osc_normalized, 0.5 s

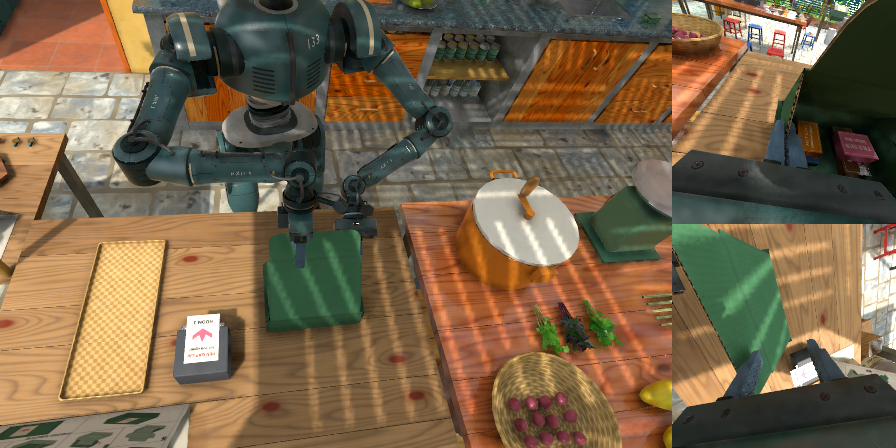R 526 -110 273, 33 -10 -94, 90 -25 34, 62. L 533 57 128, 86 -25 -45, -29 -96 -2, 2. Base. Camera 934 -288 1023, -49 31 -81, 38 92 12

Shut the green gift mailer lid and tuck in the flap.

[-0.131, 0.046, -0.127, -0.004, -0.002, 0.029, -0.14, 0.000, 0.000, 0.000, 0.000, 0.000, 0.000, 1.00, 0.000, 0.000, 0.000]
